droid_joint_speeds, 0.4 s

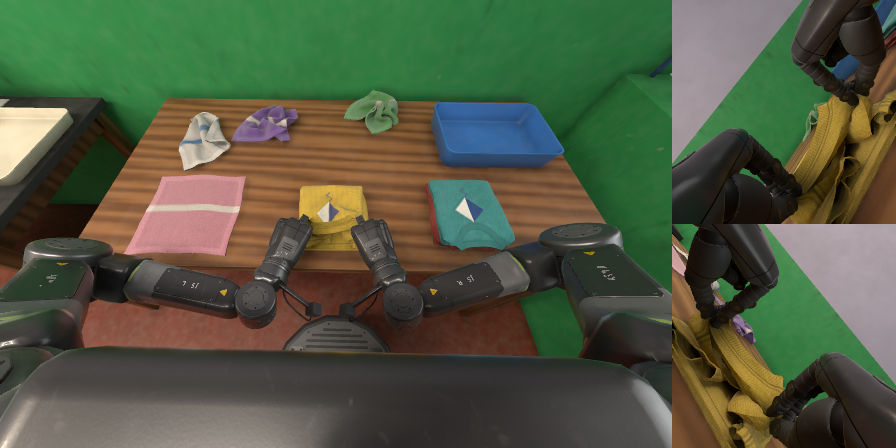R joints 56 36 -115 130 -43 -89 83, 364 -54 49, 70 1 -71, 63 44 63, 0, tips 15 39 124, 24 48 125, 6 49 125, -10 43 56, -22 42 51. L joints 49 44 -108 132 -47 -82 80, 363 88 50, 71 1 -71, -64 43 -63, 0, tips 14 -39 124, 24 -47 125, 6 -49 124, -10 -43 56, -22 -42 51. Torso joints 292. Base. Camera 79 2 566, 50 1 -87, 2 -100 0

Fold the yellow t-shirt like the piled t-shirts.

[-0.03, -0.03, -0.08, -0.07, -0.17, -0.05, 0.05, 1.00, 0.000, 0.000, 0.000, 0.000, 0.000, 0.000, 0.000, 0.000, 0.000, 0.000, 0.000, 0.000, 0.000, 0.000, 0.000, -0.06, -0.02, -0.04, -0.08, -0.19, -0.02, 0.05, 1.00, 0.000, 0.000, 0.000, 0.000, 0.000, 0.000, 0.000, 0.000, 0.000, 0.000, 0.000, 0.000, 0.000, 0.000, 0.000, -0.001, 0.000, 0.000, 0.000]
